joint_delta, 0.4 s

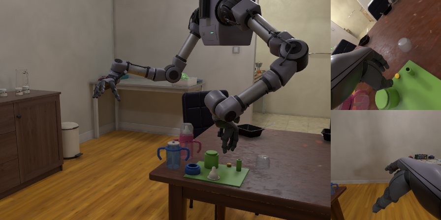R joints 23 6 81 72 -77 -28, 559 -88 233, -17 72 -68, 76 53 37, 96, tips 15 -12 123, 26 105 124, 5 106 125, -16 106 122, -40 102 103. L joints -37 53 94 -104 82 32, 121 384 81, 7 -3 -100, 77 63 3, 32, tips 15 -23 124, 23 -70 125, 5 -70 125, -11 -40 66, -27 -38 60. Torso joints 638. Base. Camera 611 1514 475, -20 -96 -19, -98 20 0

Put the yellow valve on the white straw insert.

R500499500500500500500t500500500i500500500r500500500 L574411457336626414500t499500500i500500500m500500500r500500500l500500500 B500500500
